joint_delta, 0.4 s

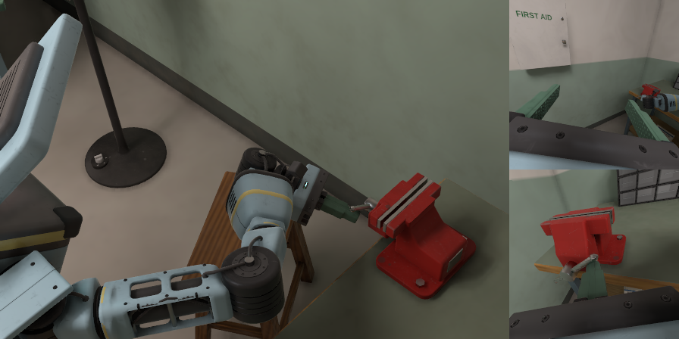R joints 127 42 -102 93 25 -112 -70, 644 -416 915, 39 -87 -29, -91 -41 0, 0. L joints 41 93 54 131 -80 52 20, 399 291 1269, 87 -50 -8, -50 -84 -20, 110. Torso joints 295. Camera -45 -965 1999, 44 52 -73, 71 -70 -8

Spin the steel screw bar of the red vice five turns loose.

R517399523287499587415501 L497495497504496499500500 T503
